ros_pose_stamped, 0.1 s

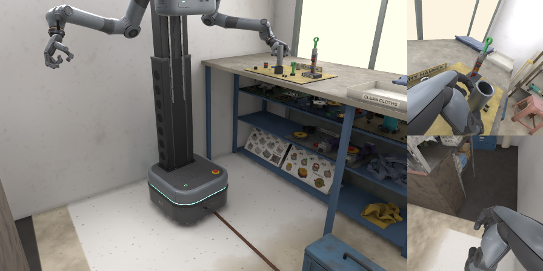R -12 -621 1003, 55 32 -77, -13 -88 -46, 22, tips 17 19 107, 26 73 109, 6 44 75, -13 40 66. L 322 451 955, 46 -67 -59, -76 -64 13, 16, tips 16 -24 108, 26 -67 110, 6 -45 63, -14 -43 56. Base. Camera 1404 -1009 1242, -71 58 -40, 64 77 -2
right_pose: {position: {x: -0.0115, y: -0.6212, z: 1.0030}, orientation: {x: -0.933, y: 0.131, z: -0.264, w: 0.209}}
right_gripper: {position: 0.0221}
right_thumb: {thumb_x: 0.0169, thumb_y: 0.0195, thumb_z: 0.1074}
right_index: {index_x: 0.0263, index_y: 0.0727, index_z: 0.1086}
right_middle: {middle_x: 0.0056, middle_y: 0.0435, middle_z: 0.0751}
right_ring: {ring_x: -0.0131, ring_y: 0.0403, ring_z: 0.0664}
left_pose: {position: {x: 0.3218, y: 0.4508, z: 0.9546}, orientation: {x: 0.819, y: -0.349, z: 0.384, w: 0.244}}
left_gripper: {position: 0.0155}
left_thumb: {thumb_x: 0.0163, thumb_y: -0.0236, thumb_z: 0.1078}
left_index: {index_x: 0.0257, index_y: -0.0666, index_z: 0.1096}
left_middle: {middle_x: 0.0056, middle_y: -0.0447, middle_z: 0.0633}
left_ring: {ring_x: -0.0136, ring_y: -0.0429, ring_z: 0.0562}
base: {forward: 0.0000, left: 0.0000, turn_left: 0.000}

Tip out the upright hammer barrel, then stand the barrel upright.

right_pose: {position: {x: -0.0124, y: -0.6226, z: 1.0021}, orientation: {x: -0.932, y: 0.131, z: -0.264, w: 0.209}}
right_gripper: {position: 0.0227}
right_thumb: {thumb_x: 0.0168, thumb_y: 0.0185, thumb_z: 0.1073}
right_index: {index_x: 0.0261, index_y: 0.0728, index_z: 0.1086}
right_middle: {middle_x: 0.0056, middle_y: 0.0437, middle_z: 0.0754}
right_ring: {ring_x: -0.0133, ring_y: 0.0402, ring_z: 0.0664}
left_pose: {position: {x: 0.3212, y: 0.4497, z: 0.9558}, orientation: {x: 0.820, y: -0.348, z: 0.383, w: 0.245}}
left_gripper: {position: 0.0003}
left_thumb: {thumb_x: 0.0220, thumb_y: -0.0460, thumb_z: 0.0985}
left_index: {index_x: 0.0237, index_y: -0.0427, index_z: 0.0927}
left_middle: {middle_x: 0.0056, middle_y: -0.0448, middle_z: 0.0632}
left_ring: {ring_x: -0.0134, ring_y: -0.0424, ring_z: 0.0565}
base: {forward: -0.0001, left: -0.0001, turn_left: 0.000}
